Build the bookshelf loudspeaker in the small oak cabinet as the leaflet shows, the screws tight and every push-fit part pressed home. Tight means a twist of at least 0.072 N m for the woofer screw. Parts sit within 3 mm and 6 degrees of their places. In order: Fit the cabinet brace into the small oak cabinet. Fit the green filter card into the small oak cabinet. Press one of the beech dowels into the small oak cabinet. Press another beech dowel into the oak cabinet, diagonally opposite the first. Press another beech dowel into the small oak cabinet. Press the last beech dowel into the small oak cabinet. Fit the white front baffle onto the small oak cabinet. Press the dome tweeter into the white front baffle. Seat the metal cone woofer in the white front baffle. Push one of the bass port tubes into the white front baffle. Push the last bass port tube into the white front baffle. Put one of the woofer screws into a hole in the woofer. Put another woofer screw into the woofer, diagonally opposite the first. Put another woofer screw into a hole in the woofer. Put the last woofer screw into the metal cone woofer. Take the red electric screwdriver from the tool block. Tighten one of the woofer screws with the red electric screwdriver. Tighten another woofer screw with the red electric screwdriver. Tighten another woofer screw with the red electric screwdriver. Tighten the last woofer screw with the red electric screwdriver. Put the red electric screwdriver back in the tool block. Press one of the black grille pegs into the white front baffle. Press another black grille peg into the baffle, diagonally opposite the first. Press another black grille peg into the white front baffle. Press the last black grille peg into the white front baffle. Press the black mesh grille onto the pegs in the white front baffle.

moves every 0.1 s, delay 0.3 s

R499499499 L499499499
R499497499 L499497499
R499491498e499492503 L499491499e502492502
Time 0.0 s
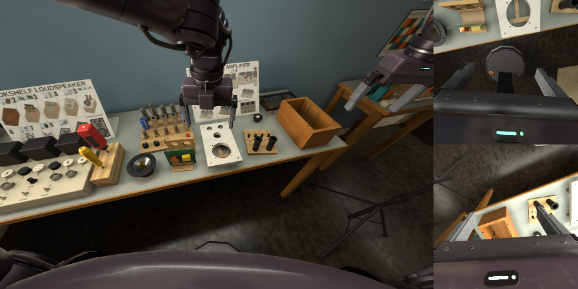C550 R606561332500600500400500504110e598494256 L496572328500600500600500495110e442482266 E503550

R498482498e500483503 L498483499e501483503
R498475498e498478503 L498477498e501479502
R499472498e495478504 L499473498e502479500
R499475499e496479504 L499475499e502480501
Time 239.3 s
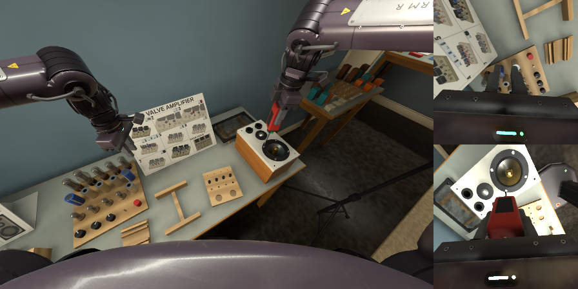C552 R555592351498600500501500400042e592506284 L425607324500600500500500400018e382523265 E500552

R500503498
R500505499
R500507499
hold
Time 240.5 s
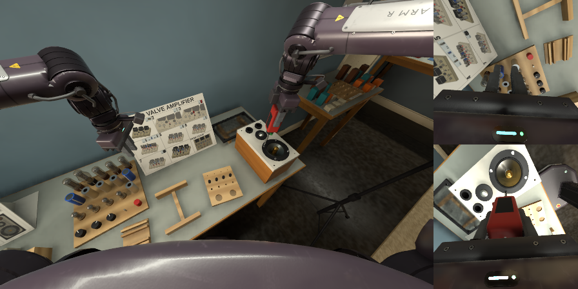C552 R555594351499600500500500400042e591507286 L425607324500600500500500400018e383523267 E500552

hold
hold
R501507499
hold
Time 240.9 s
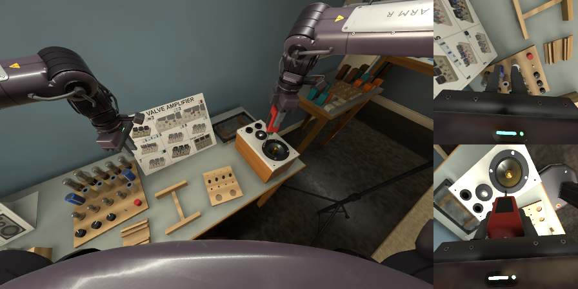C552 R555594351499600500500500400042e591507286 L425607324500600500500500400018e383523267 E500552

R501507499
hold
hold
R501507499
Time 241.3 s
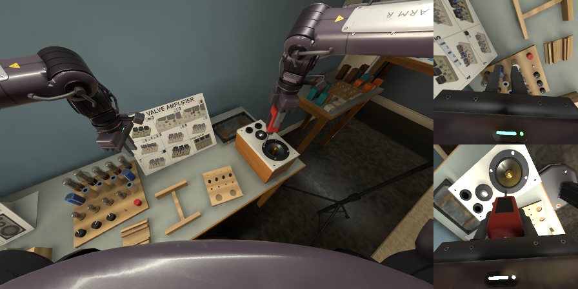C552 R555594351499600500500500400042e591507286 L425607324500600500500500400018e383523267 E500552

hold
hold
R501507499
hold
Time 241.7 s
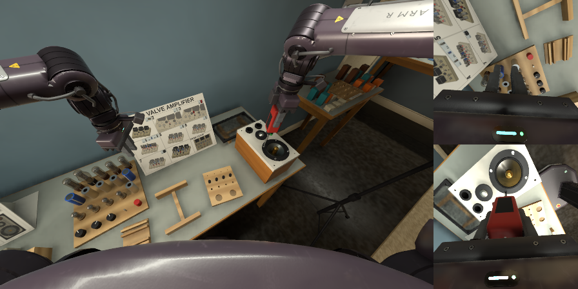C552 R555594351499600500500500400042e591507286 L425607324500600500500500400018e383523266 E500552

hold
hold
R501507499
hold
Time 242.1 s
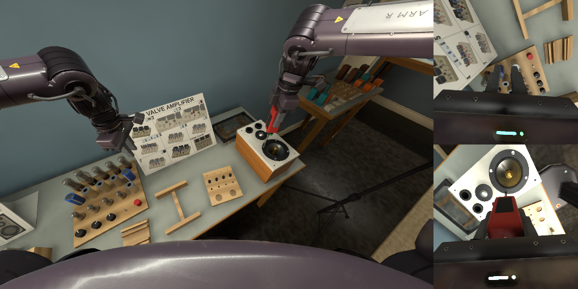C552 R555595351499600500500500400042e591508287 L425607324500600500500500400018e383523267 E500552

hold
hold
hold
hold
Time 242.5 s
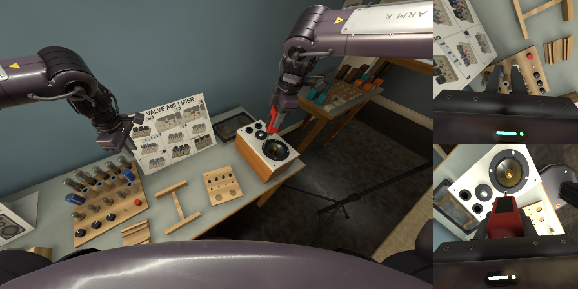C552 R555595351499600500501500400042e591508287 L425607324500600500500500400018e383523267 E500552

hold
hold
hold
hold
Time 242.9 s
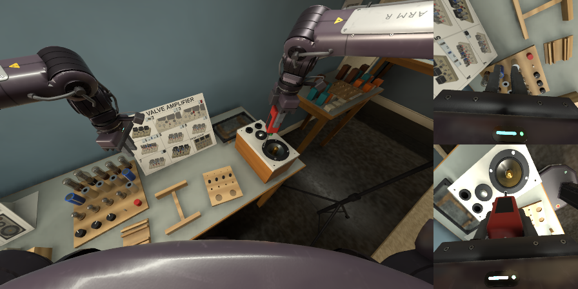C552 R555595351499600500502500400042e591508287 L425607324500600500500500400018e383523266 E500552

R500506499
hold
hold
R501503499
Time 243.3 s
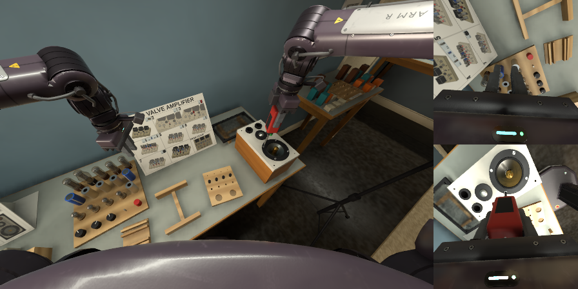C552 R555595351499600500503500400042e591508286 L425607324500600500500500400018e383523267 E500552

R501500499500500501500
R501499499500496501500
R501498498500493501500
R500496498501494500500
R500494498
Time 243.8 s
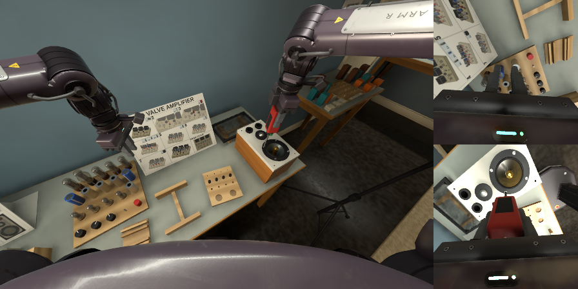C552 R555595351499600499504500400042e591507286 L425607324500600500500500400018e382523266 E500552

R500492498
R500492498
R501495499
hold
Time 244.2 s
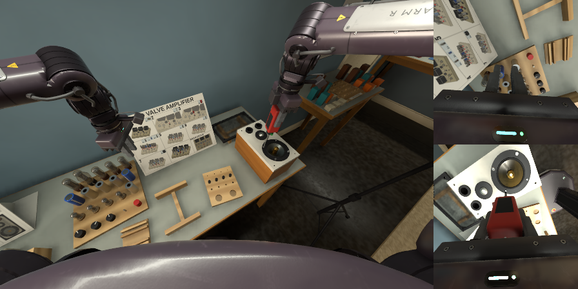C552 R555594351499600500510500401042e591507285 L425607324500600500500500400018e382523265 E500552

hold
hold
R502493499
R506488502500501501500
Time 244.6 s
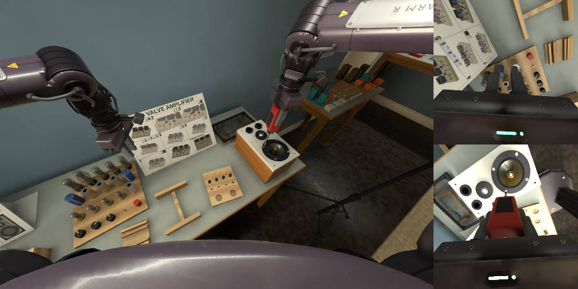C552 R555592351499600500510500401042e591506285 L425607324500600500500500400018e382523265 E500552

R517490508500503500500
R527496513500505500500e495501504
R531499516500506500500e495503506
R530499516501505500500e496505508
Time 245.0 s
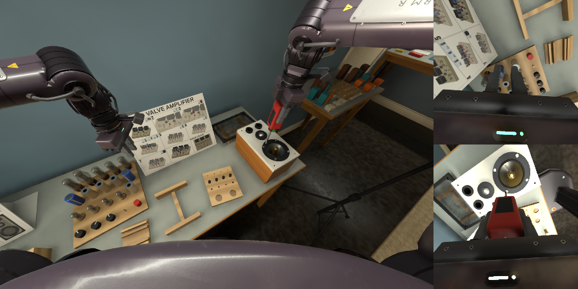C552 R557589352498600500509500400042e591505284 L425607324500600500500500400018e382523266 E500552

R522503510501504500500e496504507
R512505504e497505506
R504503500
hold
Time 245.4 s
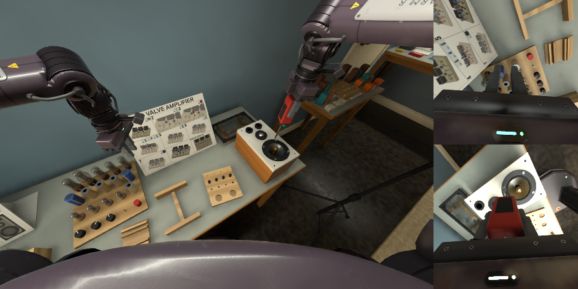C552 R569590359498600500501500400042e590506285 L425607324500600500500500400018e382523265 E500552

hold
hold
hold
hold
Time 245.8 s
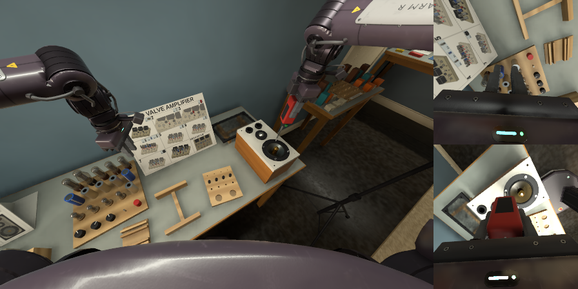C552 R571591360498600501500501400042e591507286 L425607324500600500500500400018e382523265 E500552

R500500498
R499502498499500500500e498506507
R499503498e499508508
R500503499e500507506
R501503498
R501503498
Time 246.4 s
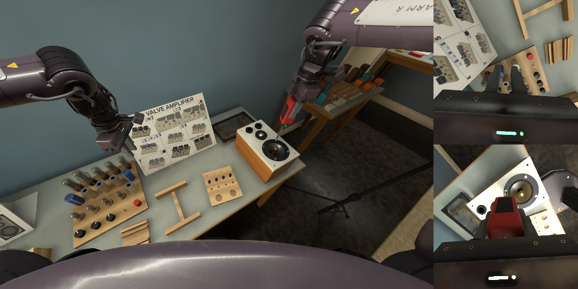C552 R571592360498600500500500400042e591508287 L425607324500600500500500400018e382523265 E500552

R501506498
R501508498
R501509498
R501509498
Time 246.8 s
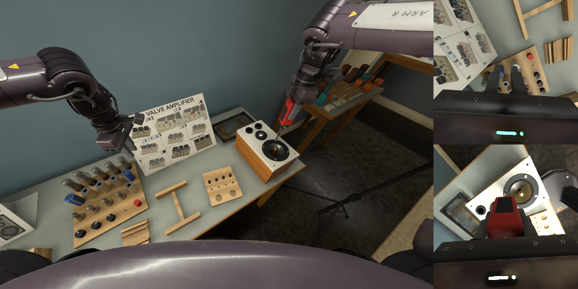C552 R571593360498600500500500400042e592510288 L425607324500600500500500400018e382523266 E500552

hold
hold
R499509499500500502500
hold
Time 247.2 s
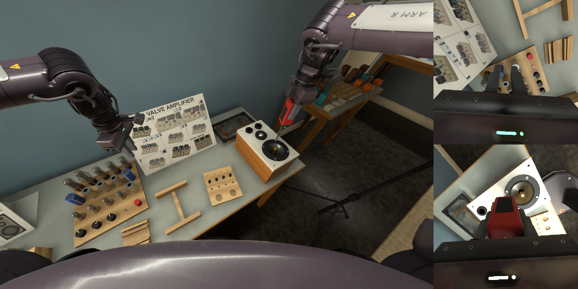C552 R572594361500600501500501400042e592510288 L425607324500600500500500400018e383523267 E500552

hold
R501509497
hold
hold
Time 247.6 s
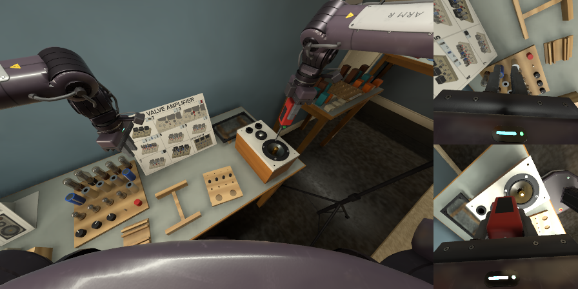C552 R571594361500600501500501400042e592511289 L426607324500600500500500400018e383523267 E500552

R502509499
hold
hold
hold
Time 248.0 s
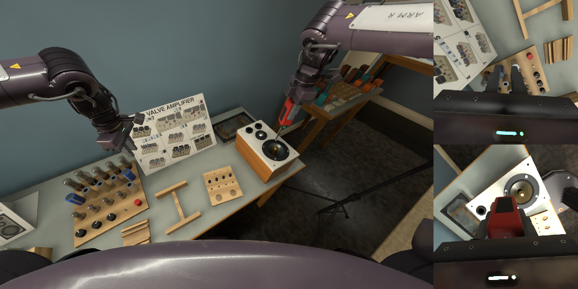C552 R571594361500600501500501400042e592511289 L426607324500600500500500400018e383523267 E500552

hold
R501509497
hold
hold
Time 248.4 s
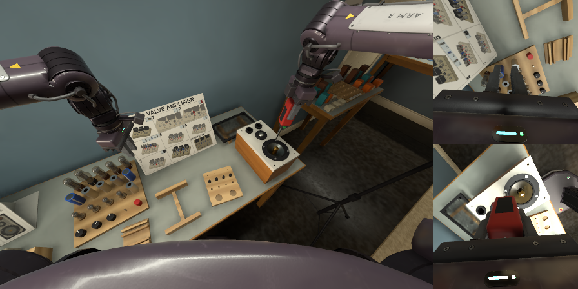C552 R571594361499600501500501400042e592511289 L426607324500600500500500400018e383523267 E500552

hold
hold
hold
hold
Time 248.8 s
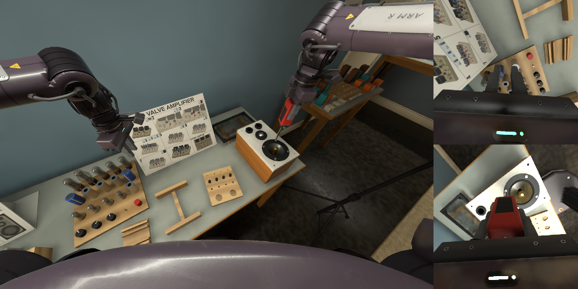C552 R571594361500600501500501400042e592511289 L426607324500600500500500400018e383523267 E500552

R502508499
hold
hold
R502509498
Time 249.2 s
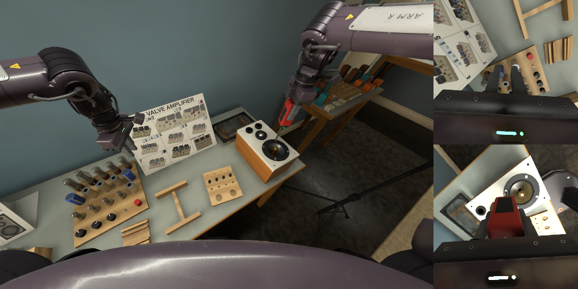C552 R571594361499600500500500400042e592511289 L426607324500600500500500400018e383523267 E500552

hold
hold
R502509499
hold
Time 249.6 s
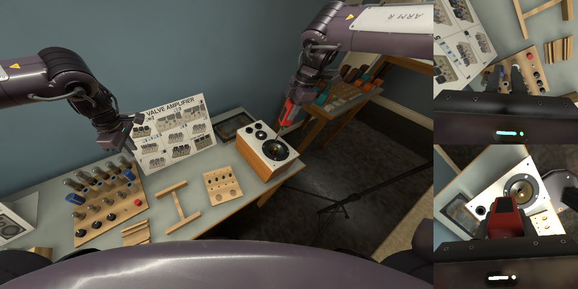C552 R571594361499600500500500400042e593511289 L426607324500600500500500400018e383523267 E500552

hold
hold
R502509498
hold
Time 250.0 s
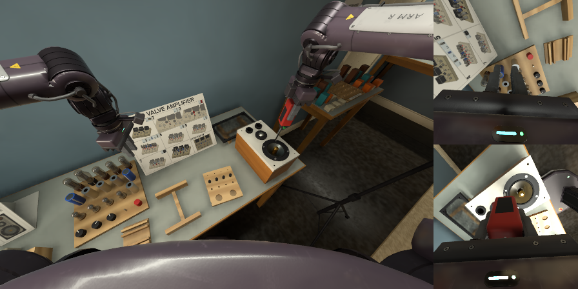C552 R571594361499600500500500400042e592511289 L426607324500600500500500400018e383523267 E500552

hold
hold
hold
hold
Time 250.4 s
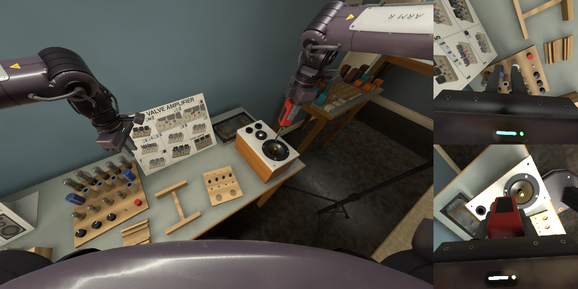C552 R571594361499600500500500400042e592511289 L426607324500600500500500400018e383523267 E500552

hold
hold
hold
hold
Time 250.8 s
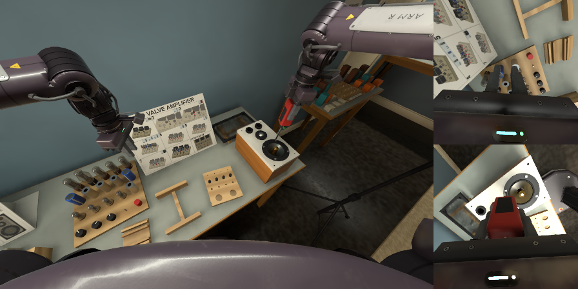C552 R571594361499600500500500400042e592511289 L426607324500600500500500400018e383523267 E500552

hold
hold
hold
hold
